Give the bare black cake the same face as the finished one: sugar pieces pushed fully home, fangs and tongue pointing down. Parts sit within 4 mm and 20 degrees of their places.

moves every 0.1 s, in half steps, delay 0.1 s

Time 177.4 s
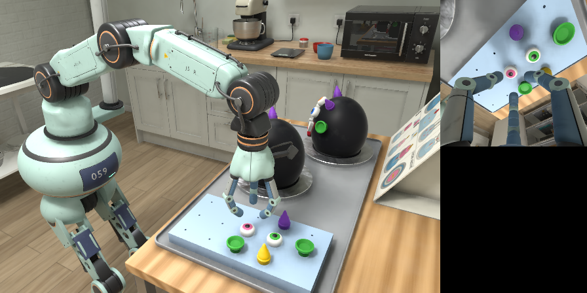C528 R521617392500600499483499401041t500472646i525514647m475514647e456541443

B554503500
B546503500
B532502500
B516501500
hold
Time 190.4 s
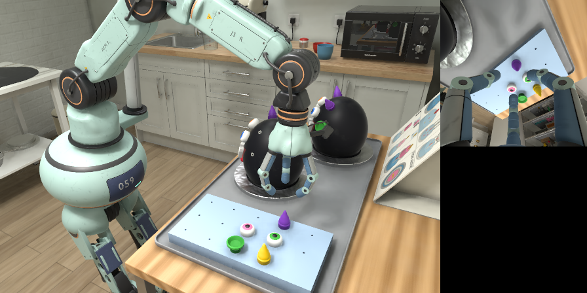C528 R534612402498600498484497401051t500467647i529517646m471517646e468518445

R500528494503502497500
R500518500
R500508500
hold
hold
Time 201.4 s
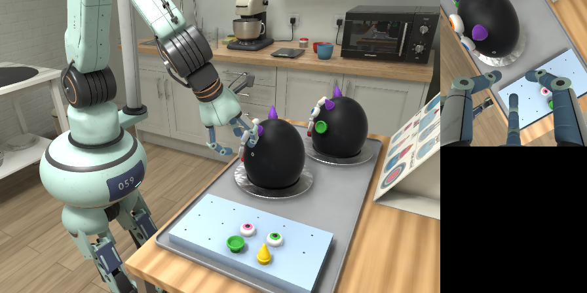C528 R509594420535591524505524403047t500469646i527516646m473516646e438493455

R494546404480488522500
R495548405478488524500
R495548408480488522500
R496550418481488521500
R497550433483490519500
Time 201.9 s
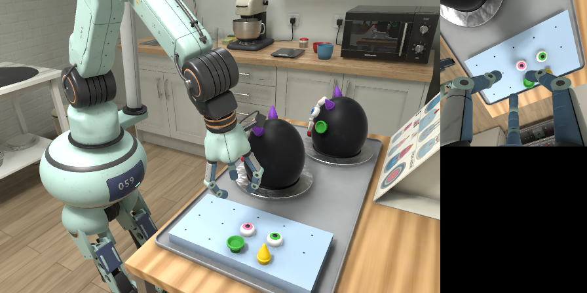C528 R507607394513599510513509401047t500469646i527516646m473516646e449505441

R498548449484492518500
R501544469490494512500
R503538486493496507500
R502530496
R500518500
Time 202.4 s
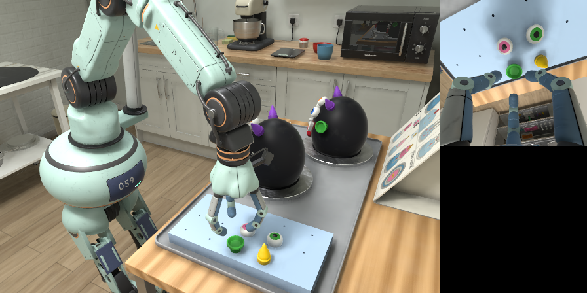C528 R506618383500600500518500402047t500469646i527516646m473516646e455513436

hold
hold
hold
R501514501
R501526501
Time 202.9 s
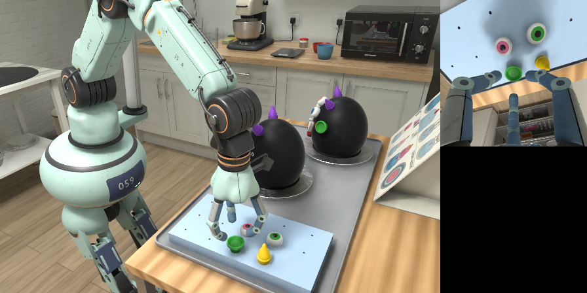C528 R506621383500600500518500402047t500469646i527516646m473516646e455513436

R501532501
R501532501
R499526501
R500518500
R500510500
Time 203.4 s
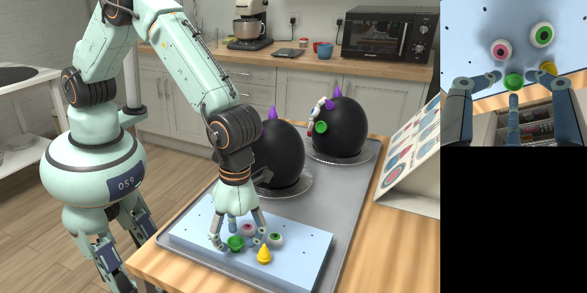C528 R506628383500600500518500402047t500469646i527516646m473516646e457516434

hold
hold
Rt500504500i496497500m503498500
hold
Rt500504500i496497500m503498500
Rt500504500i496498500m503498500
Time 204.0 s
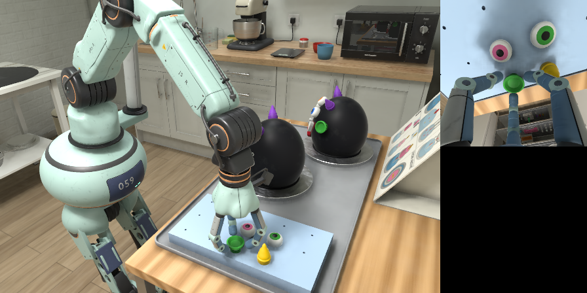C528 R506629383500600500518500402039t500472646i523513647m475514646e457517434

Rt500504500i496498500m503498500
Rt500504500i496498500m503498500
Rt500504500i499500500m504498500
Rt500504498i493496497m506497498
Rt500515493i479488489m520489490
Rt500524487i468482478m531482480
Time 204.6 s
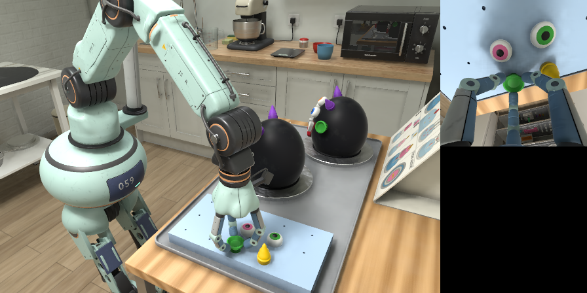C528 R506629383500600500518500402031t500477646i520511646m478512646e457517434

R500498500t500519490i474485484m525486485
R499484501t500518491i476486485
R499468501
R499464501501500499500
R498466504506500494500t500518491m525487485
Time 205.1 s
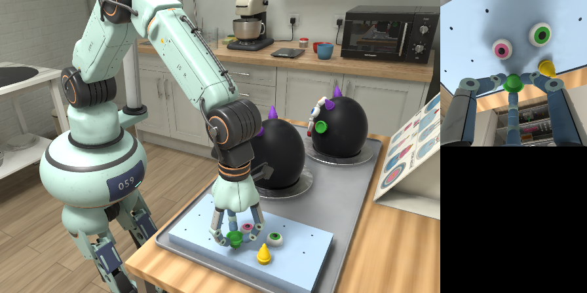C528 R506623384501600500518500402029t500478645i518510646m479512646e456514435

R495470513513502490500
R494472520519504485500
R494474531523504478500
R491478539525504477500t500521489i472485482m528485482
R490480545528504474500t500523488i471484480m530484480
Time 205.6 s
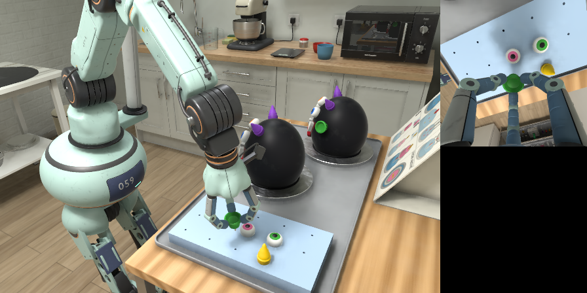C528 R505616391517597517516515402029t500478645i519510646m479512646e449508436

R490482548529504475500t500525486i468482477m533482477
R490486551529506475500t500526486i467481476m534482476
R493488554529506472500
R492490555529504472500
R492492555529504475500
